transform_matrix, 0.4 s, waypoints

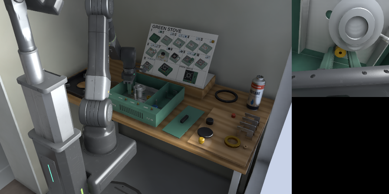R 454 106 38, 0 0 -100, -93 -36 0, 28. Base. Camera -581 -654 829, 71 45 -55, 53 -85 -1
matrix: 0.361 -0.933 -0.002 0.454 -0.933 -0.361 0.002 0.106 -0.003 0.002 -1.000 0.038; gripper: 0.028
base: 0.000 0.000 0.000

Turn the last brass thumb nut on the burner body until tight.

matrix: 0.626 -0.780 -0.003 0.455 -0.780 -0.626 -0.001 0.106 -0.001 0.003 -1.000 0.037; gripper: 0.021
